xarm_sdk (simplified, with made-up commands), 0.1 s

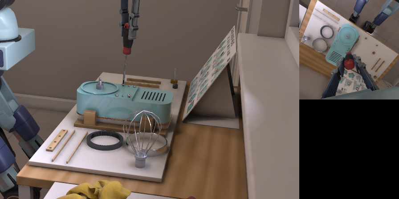R 471 -32 1025, -1 1 -100, -70 72 1, 31. Base. Camera 685 -1514 1366, -8 93 -35, 99 11 6
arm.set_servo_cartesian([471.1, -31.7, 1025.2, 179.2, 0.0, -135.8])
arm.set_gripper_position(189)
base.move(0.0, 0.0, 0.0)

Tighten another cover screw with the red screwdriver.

arm.set_servo_cartesian([471.8, -33.8, 1021.2, 179.5, -0.3, -149.3])
arm.set_gripper_position(133)
